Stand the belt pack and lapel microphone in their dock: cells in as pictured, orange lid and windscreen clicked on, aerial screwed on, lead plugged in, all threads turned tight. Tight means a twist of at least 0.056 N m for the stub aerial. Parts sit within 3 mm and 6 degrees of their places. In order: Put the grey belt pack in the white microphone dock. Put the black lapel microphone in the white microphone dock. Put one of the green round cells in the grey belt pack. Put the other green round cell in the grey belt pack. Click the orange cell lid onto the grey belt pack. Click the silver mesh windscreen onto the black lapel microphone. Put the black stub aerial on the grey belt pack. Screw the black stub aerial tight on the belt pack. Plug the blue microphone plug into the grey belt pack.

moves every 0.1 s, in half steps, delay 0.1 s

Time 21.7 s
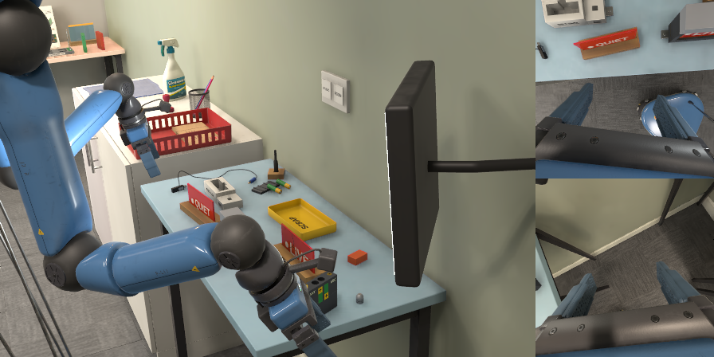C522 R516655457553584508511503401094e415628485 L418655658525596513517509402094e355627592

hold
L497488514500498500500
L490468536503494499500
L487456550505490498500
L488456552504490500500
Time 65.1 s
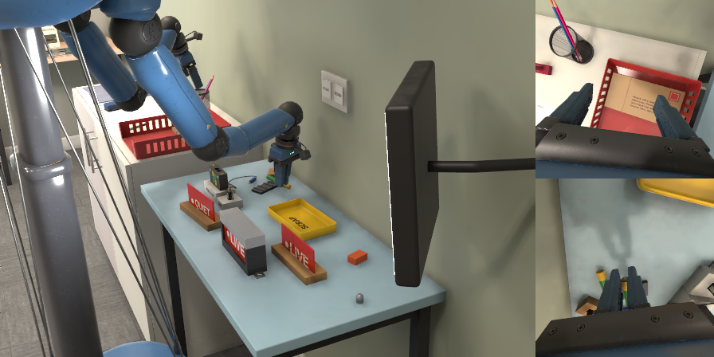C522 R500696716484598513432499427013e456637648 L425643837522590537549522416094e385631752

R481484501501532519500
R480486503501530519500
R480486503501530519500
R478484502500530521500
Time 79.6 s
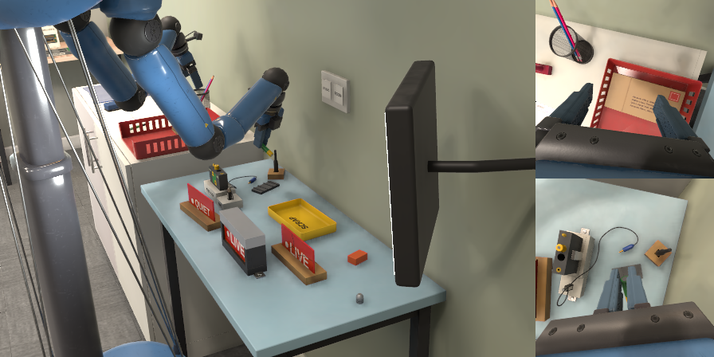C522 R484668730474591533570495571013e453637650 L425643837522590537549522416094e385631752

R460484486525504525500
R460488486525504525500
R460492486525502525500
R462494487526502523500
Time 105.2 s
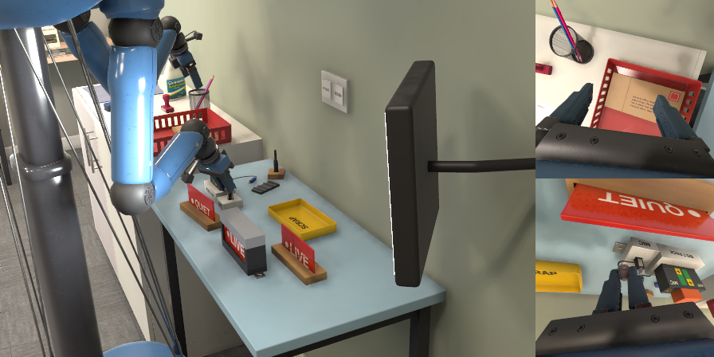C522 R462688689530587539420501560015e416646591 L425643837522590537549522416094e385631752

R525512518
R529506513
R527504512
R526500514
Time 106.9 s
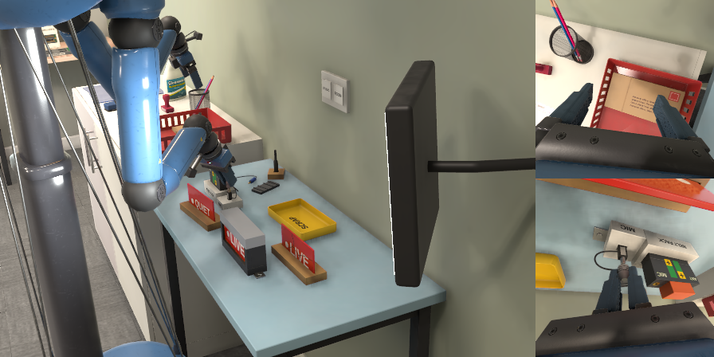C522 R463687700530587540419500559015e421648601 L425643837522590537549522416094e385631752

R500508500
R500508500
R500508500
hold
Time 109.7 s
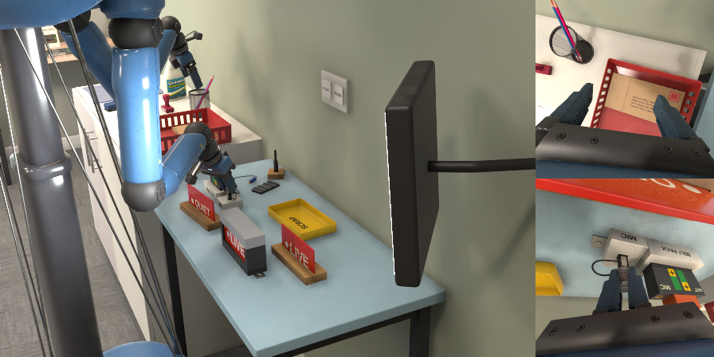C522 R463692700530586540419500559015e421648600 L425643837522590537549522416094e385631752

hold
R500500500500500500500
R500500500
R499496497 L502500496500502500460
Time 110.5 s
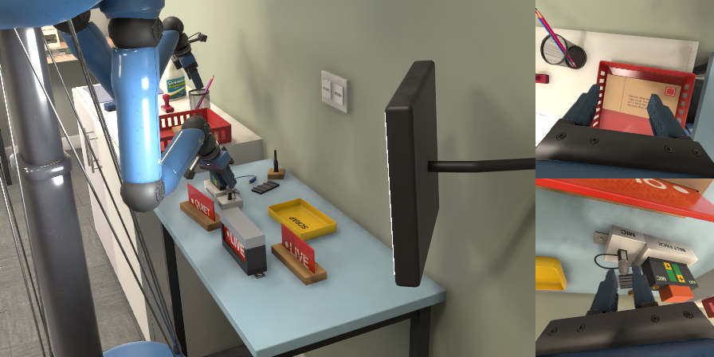C522 R462686698530587540419500559025e420648600 L429644832523591534535525410067e386632751

R532458487 L536508458501536512473
R538462488 L536508458501536512500
R538466488 L535508460501534512500
R540468489 L536508458501534512500
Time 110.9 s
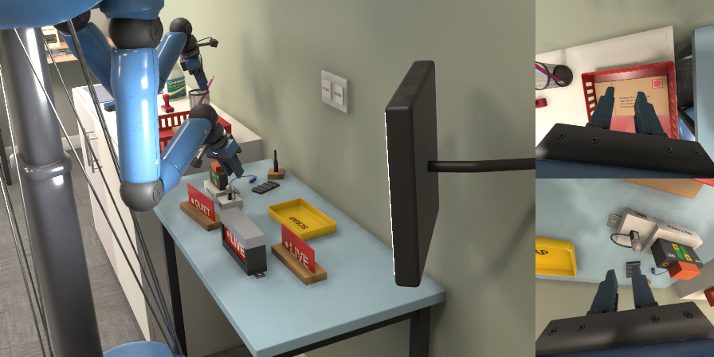C522 R470676695530587540419500559025e419648602 L438646822523593528504528404033e390633747

R541470488 L534510457501536512500
R543470487 L534510457502536510500
R542472489 L533510459502536510500
R542476489 L535510460500536509500
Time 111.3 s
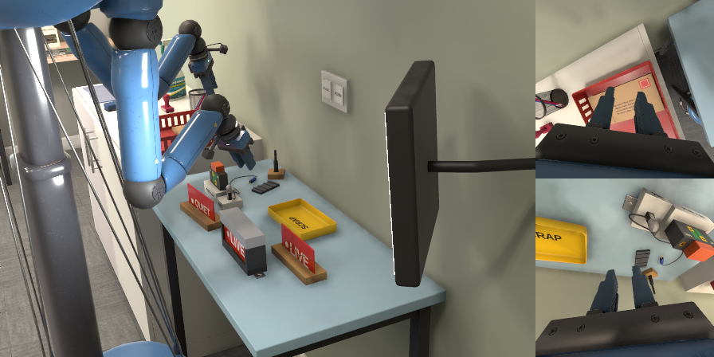C522 R478671693530587540419500559025e420649606 L445648813522595523479528406033e392634745

R545478488 L535512460500534509500
R546480486 L535512460502534510500
R543482487 L534512457502536510500
R538486488 L534512457500536509500
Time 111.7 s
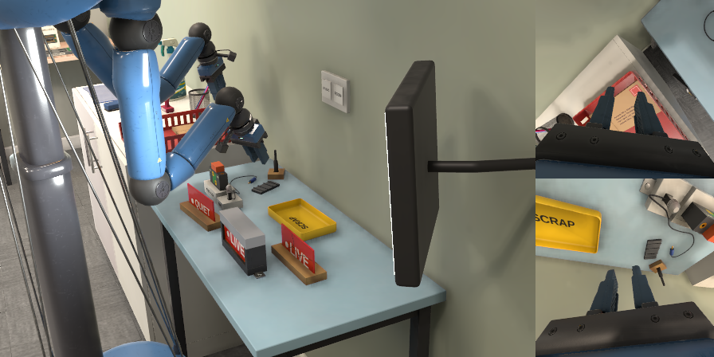C522 R488666690530587540419500559025e422649611 L453650805520596518453526416033e395634742

R523490492 L533514459500536509500
R506496497 L535516460501536507500
L533516459501536507500
R499500502 L533516459501536507500
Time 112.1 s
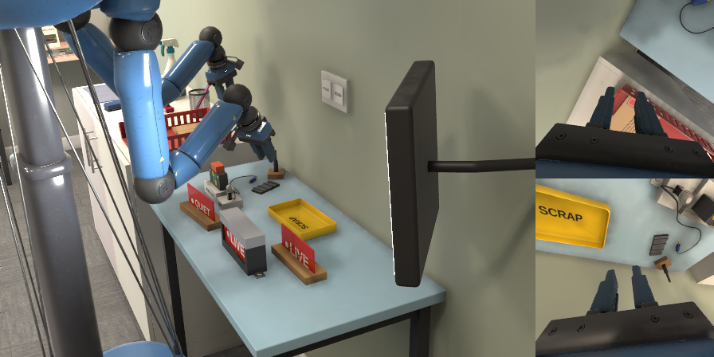C522 R492664689530587540419500559025e424649614 L460654795518597514430523432033e399634738

L533518459501536507500
L535518460501536507500
L535520460501536507500
L533520459501536507500
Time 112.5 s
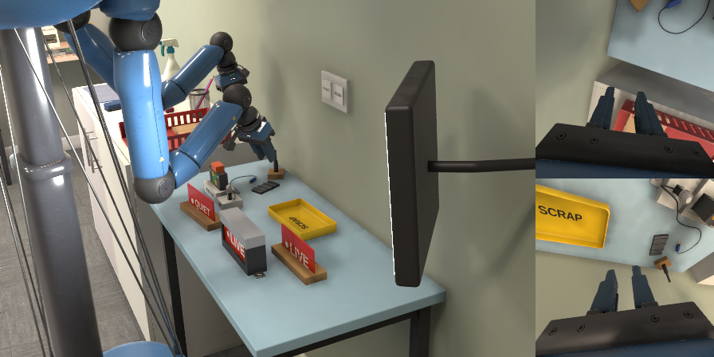C522 R492664689530587540419500559025e425649614 L468658786516598509413518454033e402634735

L532522461501536507500
L532522461501536507500
L533522459501536507500
L533524459501536507500
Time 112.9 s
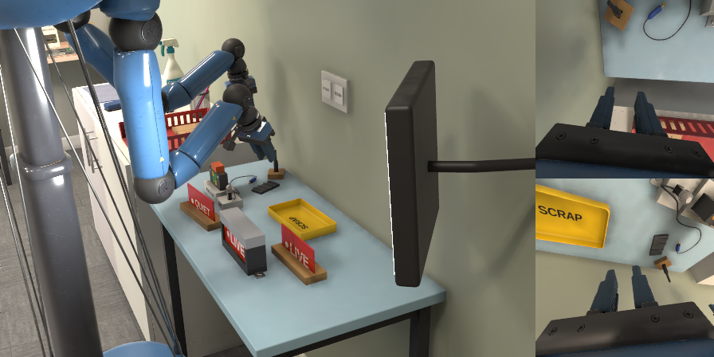C522 R492664689530587540419500559025e425649614 L475663778512599506403513480033e406633732

L533524459499536506500
L532524461499536506500
L532524461499536506500
L533526459499536506500
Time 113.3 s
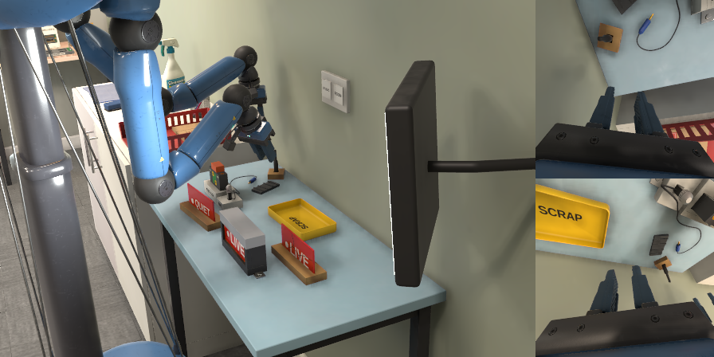C522 R492665689530587540419500559025e425649614 L483668769508600503401508508033e410631730

L532526461500536504500
L534526461500536504500
L533526459499536506500
L532526461499536506500
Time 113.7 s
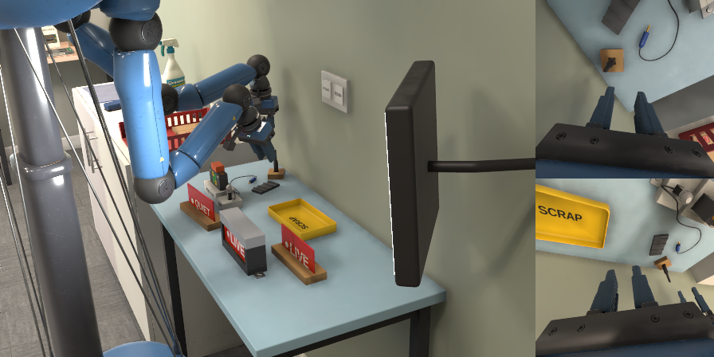C522 R492665689530587540419500559025e425649614 L491675759503600501407503538033e417628726

L531526462500534504500
L527524467500530504500
L515512481499518502500
L506502494
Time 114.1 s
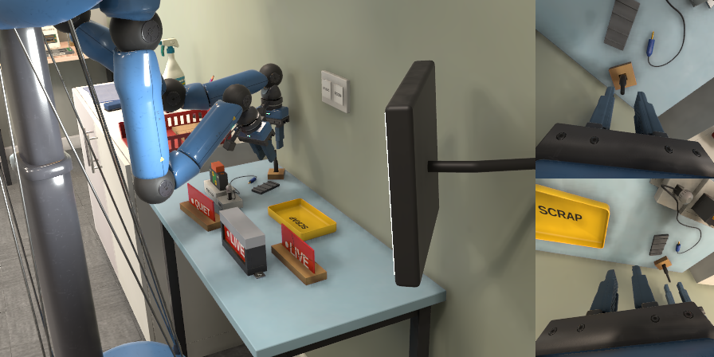C522 R492665689530587540419500559025e425649614 L496680752500600500417500556033e421625725

hold
L500500500500500500500
hold
hold
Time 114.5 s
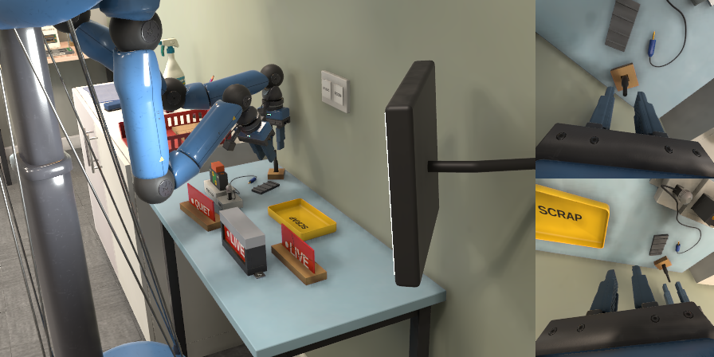C522 R492664689530587540419500559025e425649614 L497680752500600500418500557033e422624724

L500522500
L497548501
L497560501
L500558500
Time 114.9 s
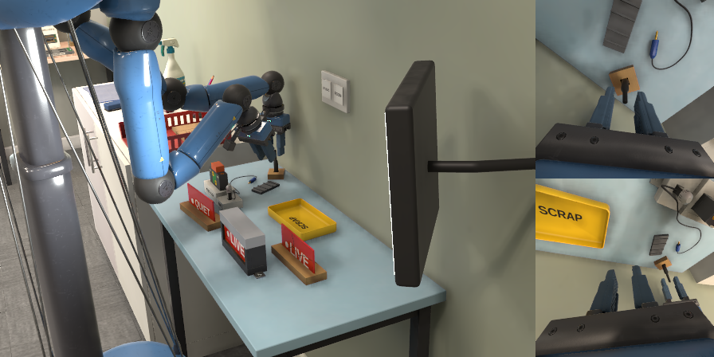C522 R492665689530587540419500559025e425649614 L497687752500600500418500557033e422624725

L500554500
L500548500
L500528500
L500508500
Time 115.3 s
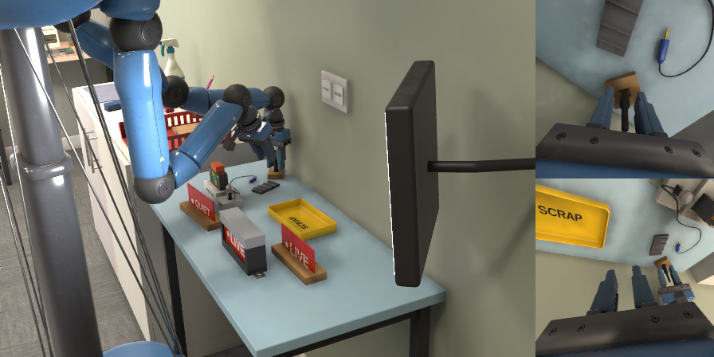C522 R492665689530587540419500559025e425649614 L497698752500600500418500557033e423623725

hold
L498500499500500500467
hold
L500498500
hold
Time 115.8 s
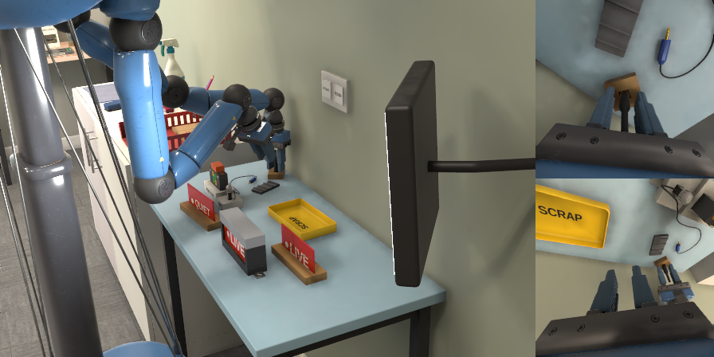C522 R492665689530587540419500559025e425649614 L497699752500600500418500557033e424623725

hold
hold
L500496500
L500484500
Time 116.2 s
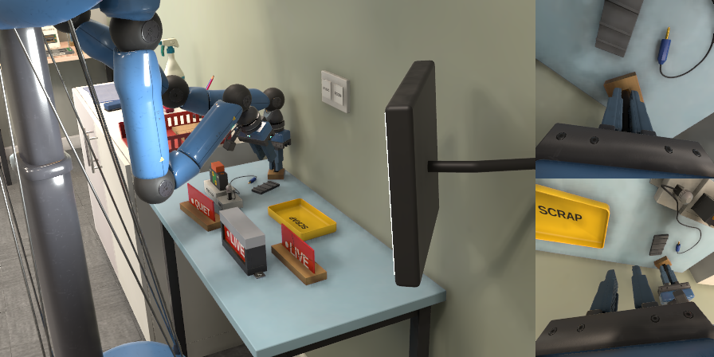C522 R492665689530587540419500559025e425649614 L497699752500600500418500557013e424623725

L500472500
L500466500
L498468499
L498482499
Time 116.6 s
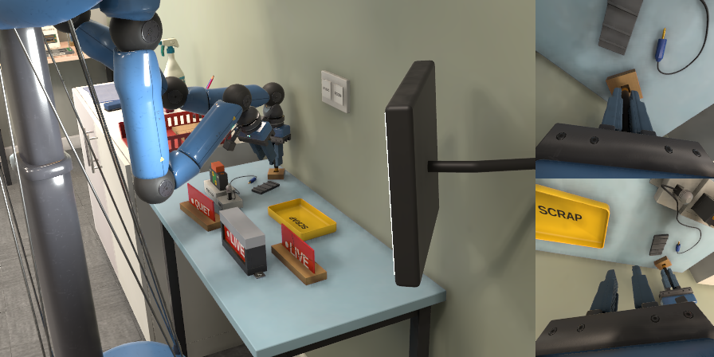C522 R492665689530587540419500559025e425649614 L497694752500600500418500557013e423624725

hold
hold
L488480518500492500500
L476462537500482500500
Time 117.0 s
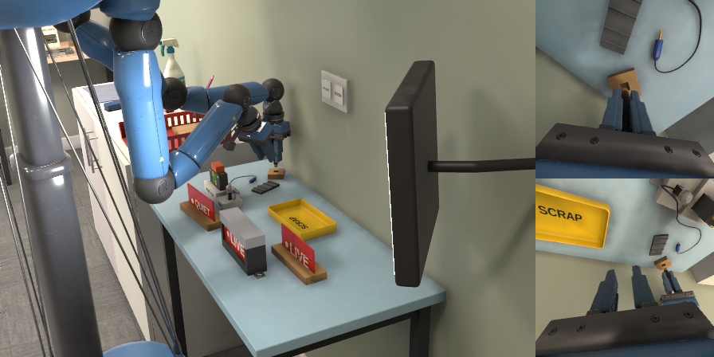C522 R492665689530587540419500559025e425649614 L497691752500600500418500557013e422624725

L468456544500480500500
L468458544500482500500
L468462544500482500500
L468464547500484500500
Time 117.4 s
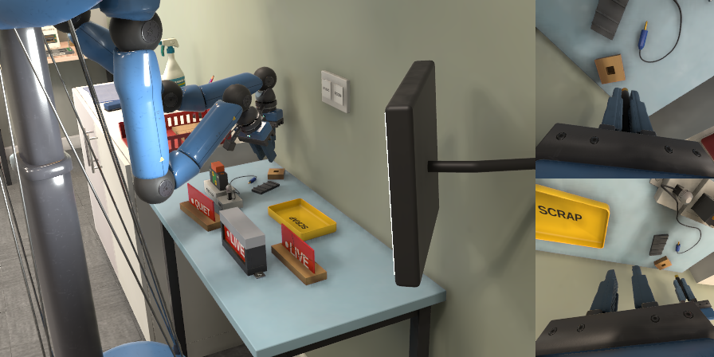C522 R492664689530587540419500559025e425649614 L491683761500600500411500545013e418627728

L467464548499484502500
L465464549499484502500
L463464553500484500500
L461466556500484500500
